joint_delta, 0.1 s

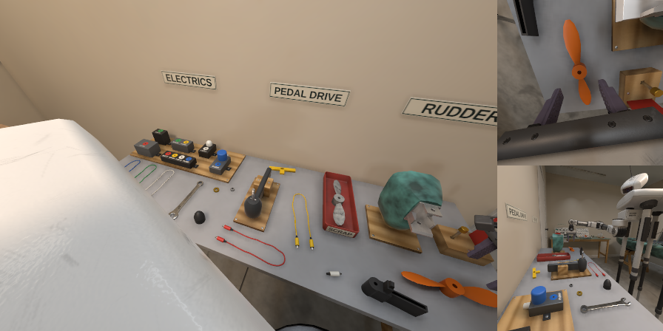R joints 72 98 -86 90 -82 94 -98, 736 -247 136, -1 -1 -100, 90 44 -1, 62. Torso joints 600. Base. Camera 233 57 602, 57 51 -64, 67 -74 0

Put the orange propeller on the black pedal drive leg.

R500496496502496495502500 B500500500
